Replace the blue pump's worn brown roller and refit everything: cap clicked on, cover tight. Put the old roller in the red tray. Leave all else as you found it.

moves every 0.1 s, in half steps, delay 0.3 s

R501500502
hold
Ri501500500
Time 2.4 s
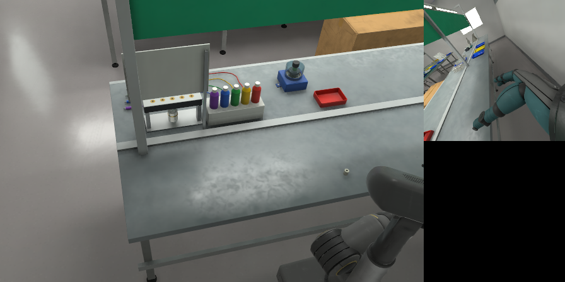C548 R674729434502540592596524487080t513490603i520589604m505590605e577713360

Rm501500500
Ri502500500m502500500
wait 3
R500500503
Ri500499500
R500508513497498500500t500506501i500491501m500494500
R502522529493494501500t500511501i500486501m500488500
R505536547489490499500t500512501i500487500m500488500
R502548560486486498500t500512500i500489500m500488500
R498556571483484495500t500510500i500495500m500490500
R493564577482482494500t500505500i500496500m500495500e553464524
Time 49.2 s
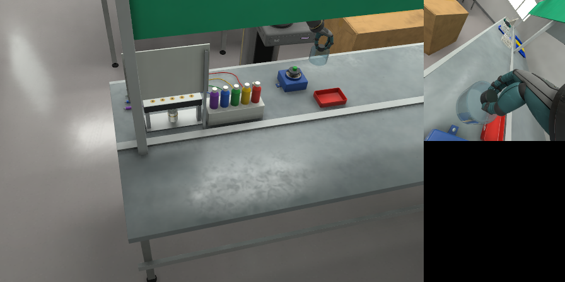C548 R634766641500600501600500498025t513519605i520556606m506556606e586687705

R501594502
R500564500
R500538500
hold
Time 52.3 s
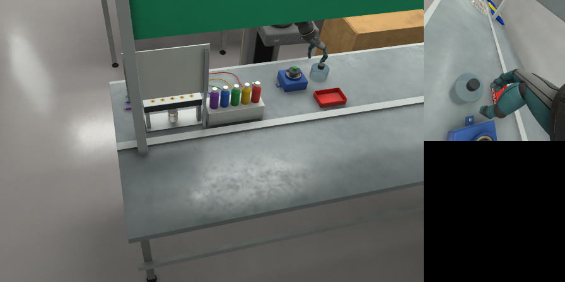C548 R625779638500600500587500451044t513511604i520568605m506568605e587685708

R439512475500536500500
R469510486501518502500
R487506493501508502500
hold
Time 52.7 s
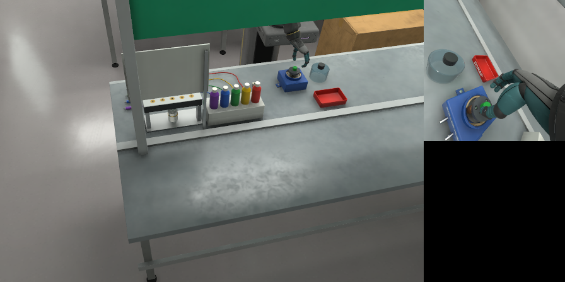C548 R606780631501600500561500421044t513511604i520568605m506568605e586685711

hold
hold
hold
hold
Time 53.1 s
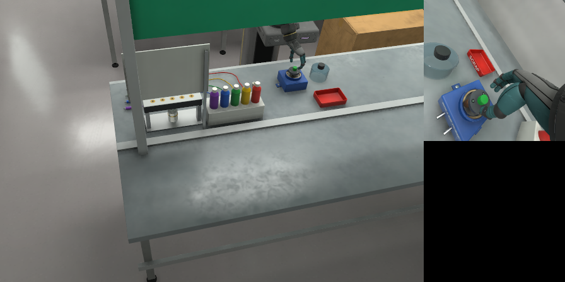C548 R604781629500600501557500418044t513511604i520568605m506568605e585685710

R502498499
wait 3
R500512500t500503500i500497500m500498500
R500524500t500505500i500495500m500495500
R498534501i500495500
R498532501t500504500i500495500m500495500
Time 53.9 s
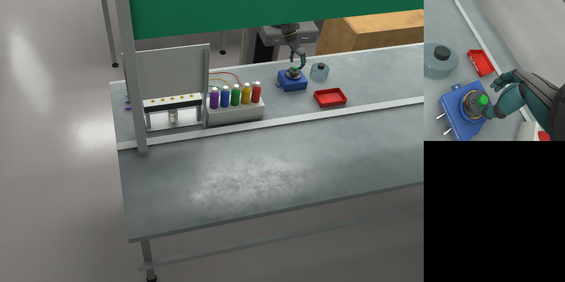C548 R604781629500600501557500418044t513511604i520568605m506568605e585685710

R500522500t500504500i500495500m500495500
Rt500504500i500495500m500496500
Rt500504500i500495500m500495500
Rt500504500i500495500m500496500
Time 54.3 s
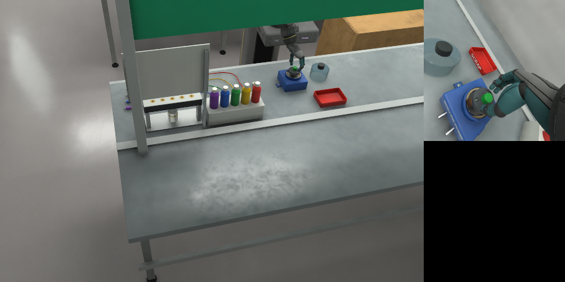C548 R604786630500600501557500418035t513515604i520562605m506563605e582686707

Rt499504500i500495500m500496500
Rt499504500i500495500m500495500
Rt500504500i500495500
Rt500504500i500495500m500495500
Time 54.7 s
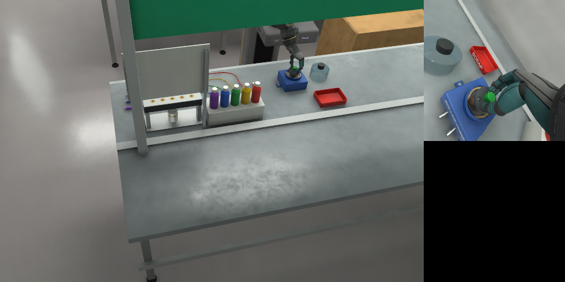C548 R604787630500600501557500418024t513520604i520556605m506557605e582687706

Rt500504500i500499500m500495500
Rt500502499i500497499m500499499
Rt501508498i499494498m499497498
Rt501512496i499493497m499496497
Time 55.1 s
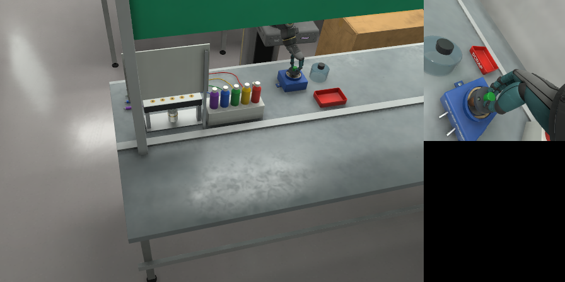C548 R604787630500600501557500418015t513524605i520551606m506552605e582687706

R498494501t501511497
R500486500t501511497i498493498m500495499
R499472498i498492498
R492460499t501512497m500494498
R463456501t501514496i498490497m500493497
R426466503
R392482502t500506498i500496499m500497499
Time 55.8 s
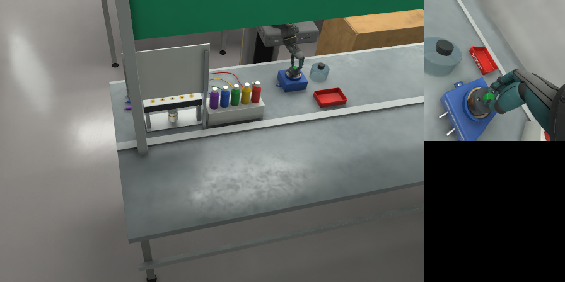C548 R604786630500600501557500418013t513525604i520551606m505551605e583686707

R377500503t499493503i501502502m500503503
R410510503500500500500t499496503i501499502m500500503
Rt500499502i500498501m500498502
Rt500503501m500495500
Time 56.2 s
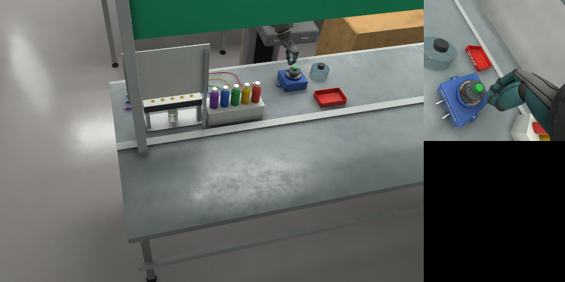C548 R594779630500600500557500418000t513536602i519543604m505544603e584685711

Rt500504500i500498499
Rt500502499i500497499m500499499
R512500498t500499499i500501500m500503500
R527500499t500490500i501511501m500512500
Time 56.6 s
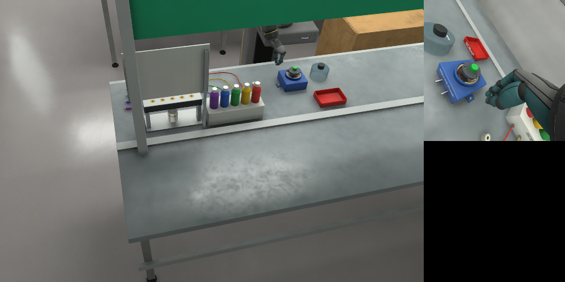C548 R582780630500600500557500418000t513533604i520543606m505543605e580686710

R549498497t500482500i501520500m500516500
R564498497t500482500i501519500m500518500
R577498497i499513499
R580500498
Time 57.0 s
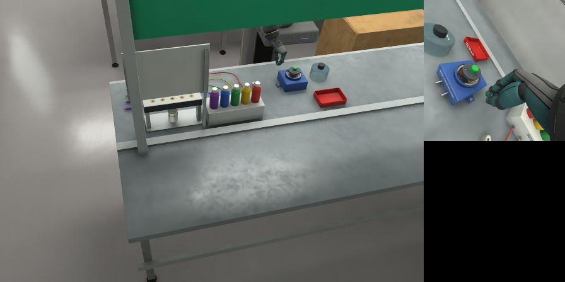C548 R584780630500600500557500418001t512532604i520544606m505547605e580686710

R572502497
R556506496
R534506498
hold
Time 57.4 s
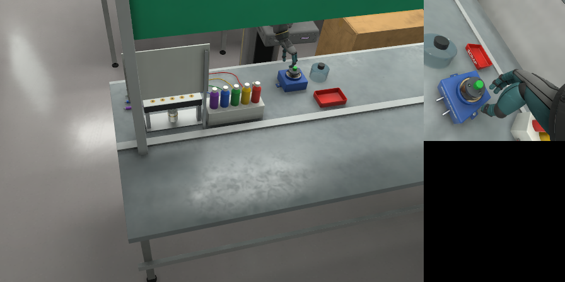C548 R596780630500600500557500418036t512515604i520564605m505564605e584685711

R504502499
hold
hold
hold
